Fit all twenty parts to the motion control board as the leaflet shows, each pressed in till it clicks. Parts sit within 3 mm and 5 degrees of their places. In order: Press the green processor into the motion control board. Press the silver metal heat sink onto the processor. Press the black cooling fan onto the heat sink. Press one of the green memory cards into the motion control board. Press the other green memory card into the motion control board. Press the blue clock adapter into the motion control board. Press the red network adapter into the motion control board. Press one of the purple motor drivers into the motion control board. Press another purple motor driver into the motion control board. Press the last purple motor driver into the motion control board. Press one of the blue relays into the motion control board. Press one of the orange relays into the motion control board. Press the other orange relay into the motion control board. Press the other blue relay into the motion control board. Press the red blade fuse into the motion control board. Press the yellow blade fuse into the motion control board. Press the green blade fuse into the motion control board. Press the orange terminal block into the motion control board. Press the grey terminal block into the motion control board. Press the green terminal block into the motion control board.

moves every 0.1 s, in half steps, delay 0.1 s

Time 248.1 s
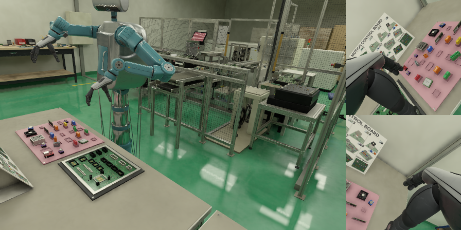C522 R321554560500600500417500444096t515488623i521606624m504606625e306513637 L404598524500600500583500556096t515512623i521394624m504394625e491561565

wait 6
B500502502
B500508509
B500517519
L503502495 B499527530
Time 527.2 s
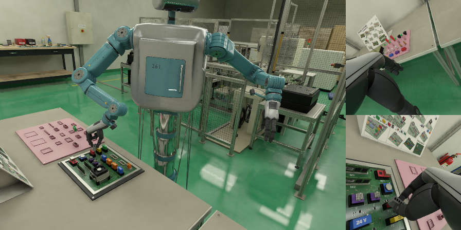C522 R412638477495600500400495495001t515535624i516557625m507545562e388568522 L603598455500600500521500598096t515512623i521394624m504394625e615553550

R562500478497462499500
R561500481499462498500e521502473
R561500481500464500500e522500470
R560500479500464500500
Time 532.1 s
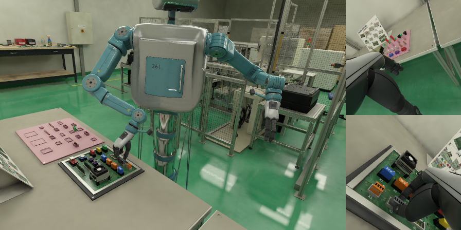C522 R446649465497600497428496431003t515534624i517559625m507545563e404573510 L603598455500600500521500598096t515512623i521394624m504394625e615553550

Rt500497499i500503499
hold
Rt500498500i500502500m500500501
Ri499501501m500499505
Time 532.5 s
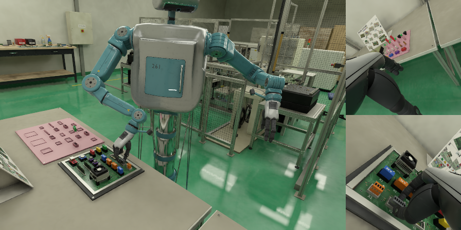C522 R446649465497600497428496431007t515531623i517561625m507545563e403573510 L603598455500600500521500598096t515512623i521394624m504394625e615553550

R500498500t500499501i499501501m500498507
R500480500m500498505
R500460500m500499504
R500444500
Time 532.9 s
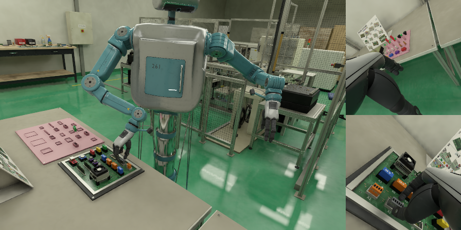C522 R446646465497600497428496431008t515530624i516563626m507543570e403572510 L603598455500600500521500598096t515512623i521394624m504394625e615553550

R500438500m499500502
R500446500m499500502e484480488
R500462500
R500480500m500501502
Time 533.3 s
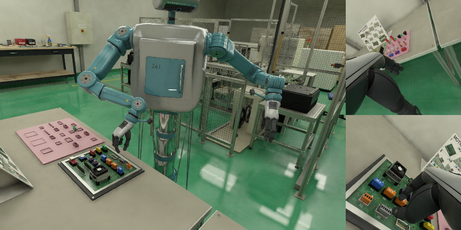C522 R446634465497600497428496431008t515530624i516563626m506542572e399569509 L603598455500600500521500598096t515512623i521394624m504394625e615553550

hold
hold
hold
B498497500
B493488500
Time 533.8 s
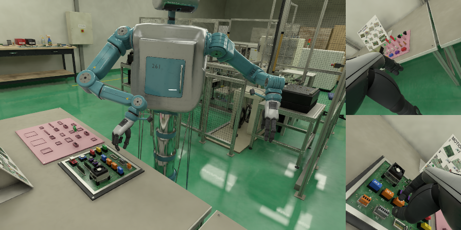C522 R446632465497600497428496431008t515530624i516563626m506543574e399568508 L603598455500600500521500598096t515512623i521394624m504394625e615553550

B486476500
B479465499
B473457499
B470452500
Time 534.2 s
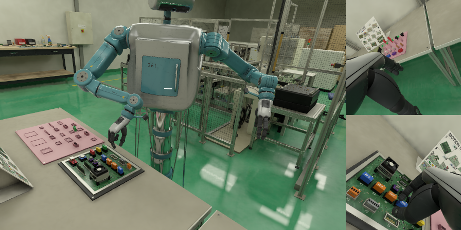C522 R438632473497600497428496431008t515530624i516563626m506543574e390568515 L595598462500600500521500598096t515512623i521394624m504394625e606553557

B470450500
B471452499
B474458499
B479466500
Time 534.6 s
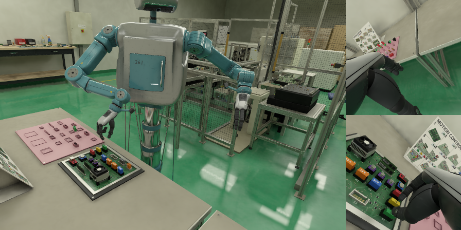C522 R421632489497600497428496431008t515530624i516563626m506543574e372568533 L579598478500600500521500598096t515512623i521394624m504394625e588553575

B485476500
B493488500
hold
hold
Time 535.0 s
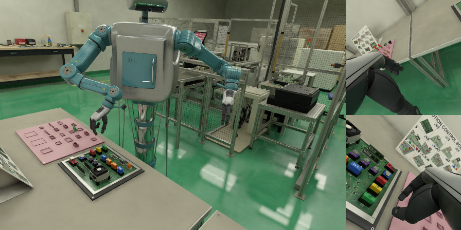C522 R409632500497600497428496431008t515530624i516563626m506543574e362568543 L566598490500600500521500598096t515512623i521394624m504394625e578553584

hold
hold
hold
hold
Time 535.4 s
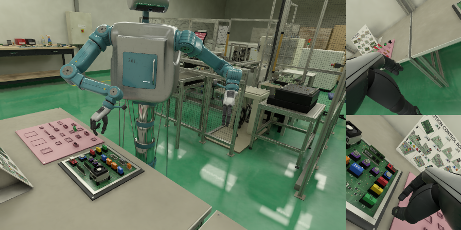C522 R409632499497600497428496431008t515530624i516563626m506543574e362568542 L567598489500600500521500598096t515512623i521394624m504394625e578553584

hold
hold
hold
R483502514500502500500t500498501i499503500
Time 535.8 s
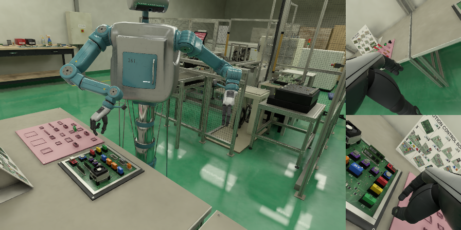C522 R409632500497600497428496431008t515530624i516563626m506543574e362568542 L567598489500600500521500598096t515512623i521394624m504394625e578553584

R465504530500504500500
R446506548500508500500t500498500
R431508561500510500500i500501500
R422508566500510500500e440478555
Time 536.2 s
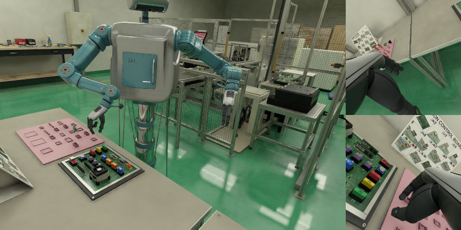C522 R404633504497600497426496432011t515528625i515565626m506543574e356567548 L567598489500600500521500598096t515512623i521394624m504394625e578553584

R422508566500510500500e442472554
R422508566501510502500e445470559
R421508569501510502500e448468562
R421508569500510500500e453462563
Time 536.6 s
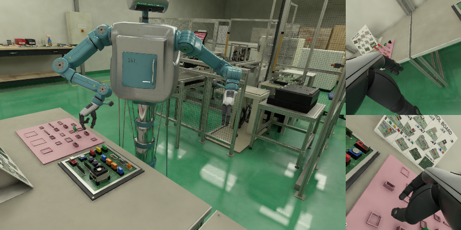C522 R386635520496600497421495439012t515528624i515565626m506543574e344562560 L567598489500600500521500598096t515512623i521394624m504394625e578553584

R421508569500512500500e457460562
R423510568500512500500e462458560
R424514566500510500500e469458556
R433520559501508502500
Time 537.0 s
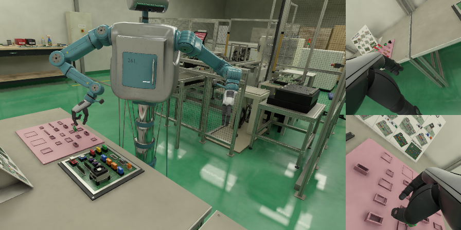C522 R369636535496600497416495445012t515528624i515565626m506543574e334553574 L567598489500600500521500598096t515512623i521394624m504394625e578553584

R442526550501508502500
R463530530
R480528517
R494518506
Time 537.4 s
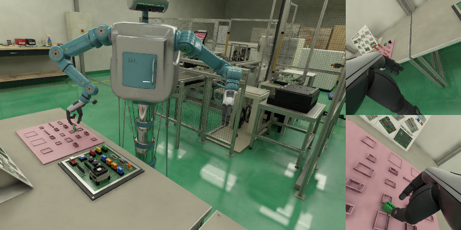C522 R357642545495600497414495450012t515528624i515565626m506543574e331548581 L567598489500600500521500598096t515512623i521394624m504394625e578553584

hold
hold
R500500500
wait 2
R500514500500502500500
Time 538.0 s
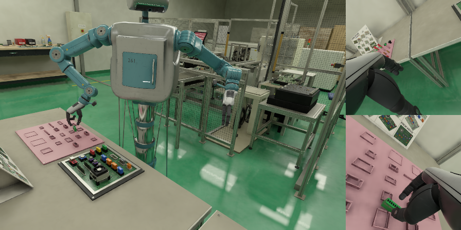C522 R356644546495600498414495450012t515528624i515565626m506543574e331549581 L567598489500600500521500598096t515512623i521394624m504394625e578553584

R499528498
R499526498498502501500
R500518500
R500510500
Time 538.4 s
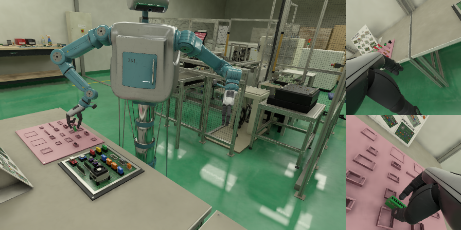C522 R356649545495600497413494451012t515528624i515565626m506543574e333552580 L567598489500600500521500598096t515512623i521394624m504394625e578553584

hold
hold
Rt500503500i500496500
Rt500505500i500494500
Rt500505500i500494500
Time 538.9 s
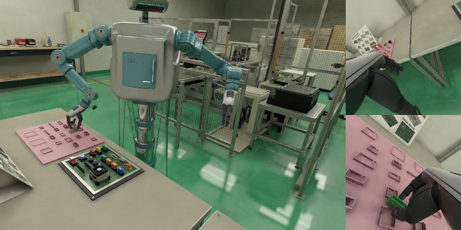C522 R356649545495600497413494451010t515529624i515564626m506543574e333553580 L567598489500600500521500598096t515512623i521394624m504394625e578553584

Rt500505500i501494500
Rt500504500i501494500
Rt500504500i501494500
Rt500503499i500495498
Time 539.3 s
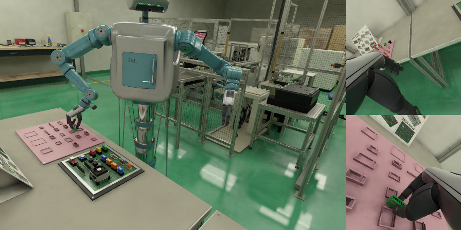C522 R356649545495600497413494451002t515534625i516558626m506543574e333553580 L567598489500600500521500598096t515512623i521394624m504394625e578553584

Rt501508497i501491496m500500498
Rt501513495i502487494m500500497
Rm500500497
Rt501514496m500500497
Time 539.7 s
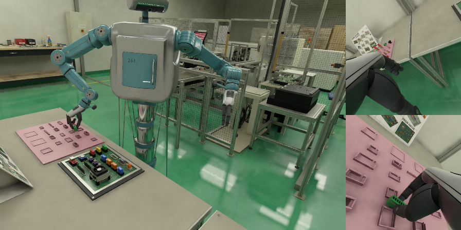C522 R356649545495600497413494451001t515534624i516556625m506543572e333553580 L567598489500600500521500598096t515512623i521394624m504394625e578553584

Rm500500497
Rm500500497
hold
Rt502513496m500500497
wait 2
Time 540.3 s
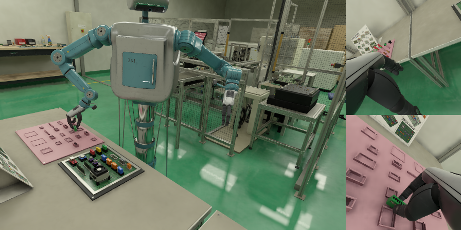C522 R356649545495600497413494451000t515535624i516556625m506544567e333553580 L567598489500600500521500598096t515512623i521394624m504394625e578553584

R500494500m500500497
R502484499
R503466497
R508454491m500501498
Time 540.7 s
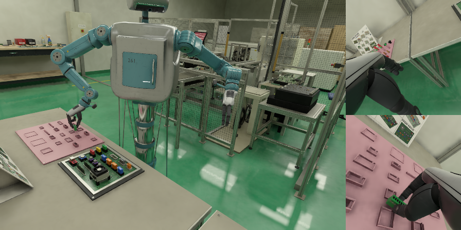C522 R356647545495600497413494451000t515535624i516556625m506544564e333552581 L567598489500600500521500598096t515512623i521394624m504394625e578553584

R533454471500496500500e497492484
R558460450500494500500e509514462
R574476435500492500500e525536446
R580490429500492500500e537550438
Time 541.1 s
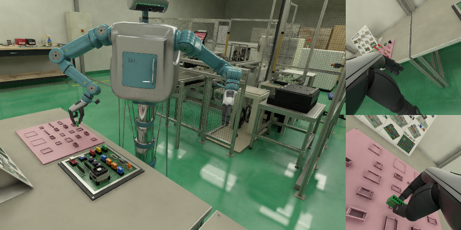C522 R363638539495600496414494449001t515535624i516556625m506545563e333551577 L567598489500600500521500598096t515512623i521394624m504394625e578553584

R583498425500492500500e546552433
R583500425500492500500e552548433
R583500425500492500500e559542433
R583500425500492500500e561538435
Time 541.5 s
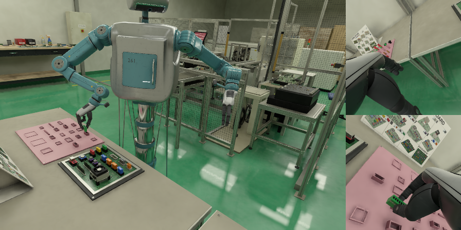C522 R383637522495600496418494444001t515535624i516556625m506545562e342561564 L567598489500600500521500598096t515512623i521394624m504394625e578553584

R583500425500492500500e564532436
R582498426500492500500e569526439
R582498428499492498500e572520442
R582500428497492499500e574516443
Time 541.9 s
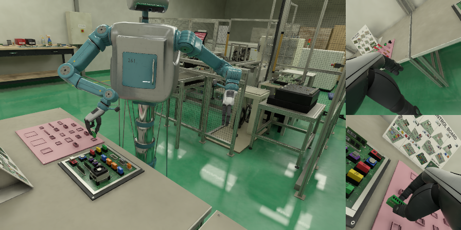C522 R400637506495600496421494439001t515535624i516556625m506545562e356568550 L567598489500600500521500598096t515512623i521394624m504394625e578553584

R583500425498492501500e577510446
R583500425500492500500e581506449
R582502428499492498500e584502455
R580506429497492499500e584498461
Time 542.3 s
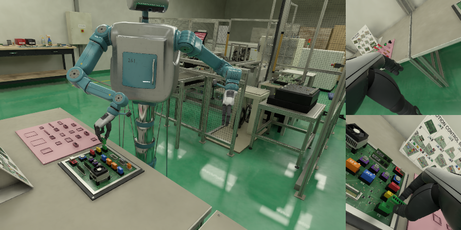C522 R418638490496600496425494435001t515535624i516556625m506545562e373571538 L567598489500600500521500598096t515512623i521394624m504394625e578553584

R571516438497494499500e583498470
R558528450500494500500
R534534468
R515534487
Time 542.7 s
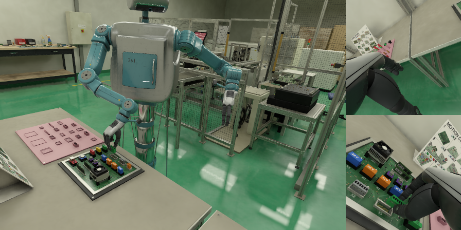C522 R432642478496600496428494431001t515535624i516556625m506545562e391570531 L567598489500600500521500598096t515512623i521394624m504394625e578553584

R503522497
R500508500
R498502501
hold
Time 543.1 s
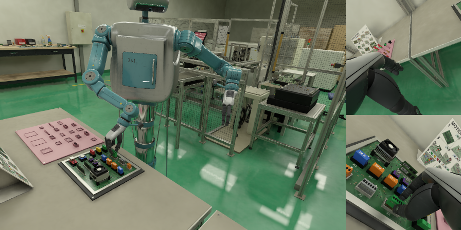C522 R433646477496600495428494431001t515535624i516556625m506545562e396571532 L567598489500600500521500598096t515512623i521394624m504394625e578553584

hold
R498502501499496498500
R498504501
R498506501500496500500
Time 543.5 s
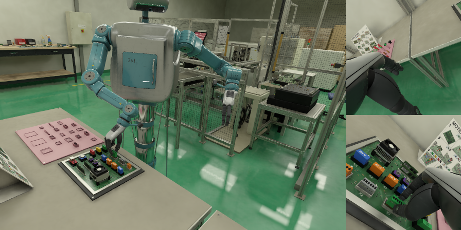C522 R433646477497600495429494430001t515535624i516556625m506545562e395571532 L567598489500600500521500598096t515512623i521394624m504394625e578553584

R500506500
R500508500
R500508500
R500508500
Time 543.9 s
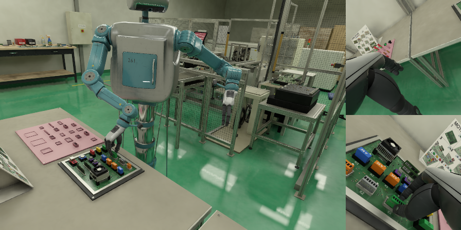C522 R433648477497600495430494429001t515535624i516556625m506545562e395572532 L567598489500600500521500598096t515512623i521394624m504394625e578553584

R500508500
hold
hold
R501506502t502517494i503484494m500500501
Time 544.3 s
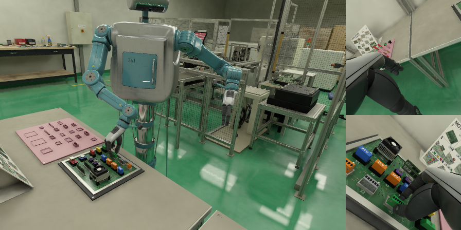C522 R433648477497600495430494429001t515535624i516556625m506545562e395572532 L567598489500600500521500598096t515512623i521394624m504394625e578553584

R499510503t504527488i505474488
R499516503t505534483i507468482
R499522504i507467481
R497528505
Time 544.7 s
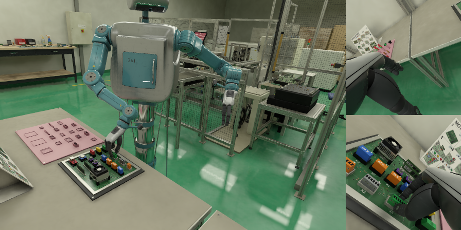C522 R433649477496600494430493429000t515537623i516556625m507545563e396572533 L567598489500600500521500598096t515512623i521394624m504394625e578553584

R497532503t504532484i507466481m500500499
hold
hold
R497518503
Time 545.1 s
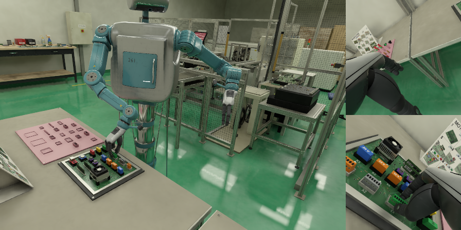C522 R433650477496600494430493429000t514537623i516556625m507545563e397573533 L567598490500600500521500598096t515512623i521394624m504394625e578553584

R497506503
R496498501
R498492501e494492494
R498490501e496492493
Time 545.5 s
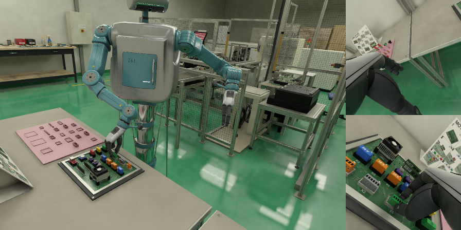C522 R433649477497600495430494429000t515536623i516556625m507545562e395573533 L567598489500600500521500598096t515512623i521394624m504394625e578553584

Re497496497
hold
hold
R500502500
R500506500t503525489i505474487
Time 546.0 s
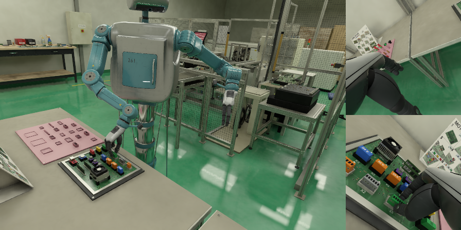C522 R433648477497600495430494429000t515536624i516556625m507545562e395572532 L567598489500600500521500598096t515512623i521394624m504394625e578553584

Rt501509497i502491497
Rt500499500i500501500
Rt500499500i500501500
Rt500499500i499502500
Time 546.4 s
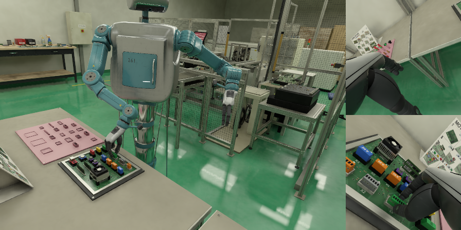C522 R433649477496600495430494429003t515534624i517558626m507545562e396572532 L567598489500600500521500598096t515512623i521394624m504394625e578553584

Rt500499500i500502500
Rt500496500i499505500m500500502
Rt500496500
Rt500498500m500499507
Rm500499504
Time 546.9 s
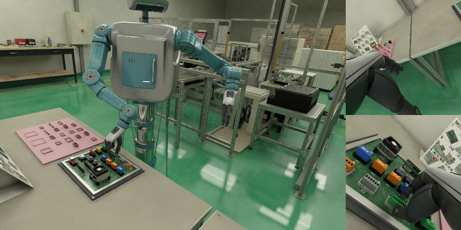C522 R433649477497600495430494429008t515530624i516562626m507545564e396572532 L567598489500600500521500598096t515512623i521394624m504394625e578553584

R500496500m500499507
R500476500m500500505
R500452500t500498500i500502499m500500505
R500426500t500492500i500508499
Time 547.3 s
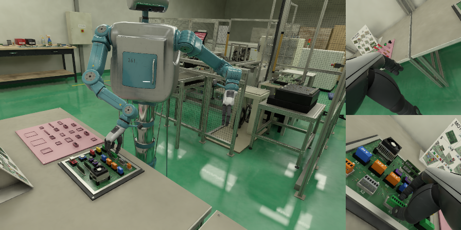C522 R433648477497600495430494429009t515530624i515564626m507543570e394572532 L567598489500600500521500598096t515512623i521394624m504394625e578553584

R500406500t500487501i500513500e465472475
R500394500t500483500i500517500e468466472
R503394503501498502500t500482500i500517500e473466475
R516414518502486499500t500486500i500513500
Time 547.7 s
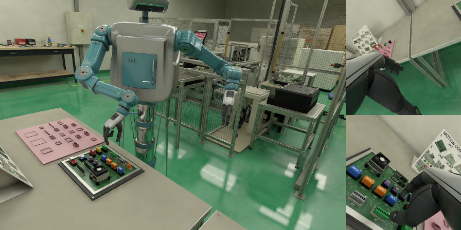C522 R433628477497600494430494429027t515518625i515576625m507543574e387566528 L567598489500600500521500598096t515512623i521394624m504394625e578553584

R530442535506472498500
R539470542506464498500
R539490542506462498500
R537500539506466498500
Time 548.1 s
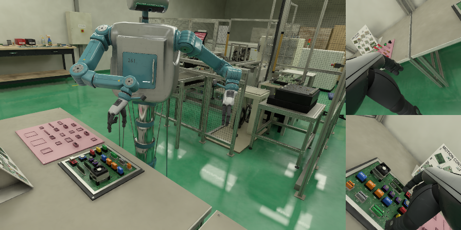C522 R438614483499600496443496418047t515504625i515589625m507543574e383563526 L567598489500600500521500598096t515512623i521394624m504394625e578553584

R532502534506470498500e497496499
R525504526504478499500e499496496
R516506518502484499500
R509504510
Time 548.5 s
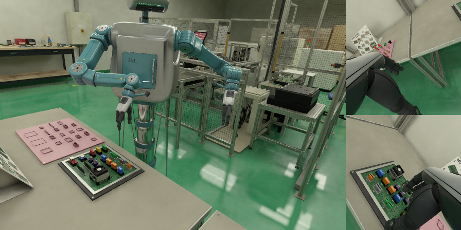C522 R445614490500600499461499408048t515504625i515589625m507543574e382562526 L567598489500600500521500598096t515512623i521394624m504394625e578553584

hold
hold
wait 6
R502500499
hold
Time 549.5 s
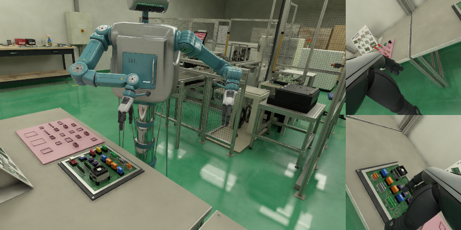C522 R446615491500600500466500406048t515504625i515589625m507543574e382562526 L567598489500600500521500598096t515512623i521394624m504394625e578553584

hold
hold
hold
hold
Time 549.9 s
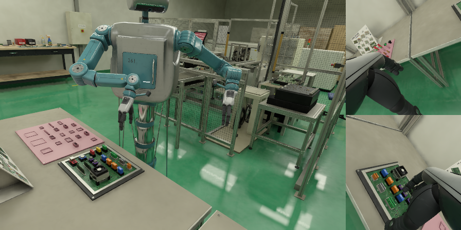C522 R446615491500600500466500406048t515504625i515589625m507543574e382562526 L567598489500600500521500598096t515512623i521394624m504394625e578553584

hold
hold
hold
hold
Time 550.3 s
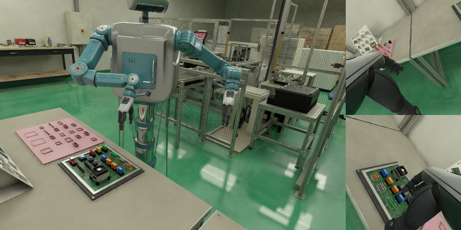C522 R446615491500600500466500406048t515504625i515589625m507543574e382562526 L567598489500600500521500598096t515512623i521394624m504394625e578553584

done
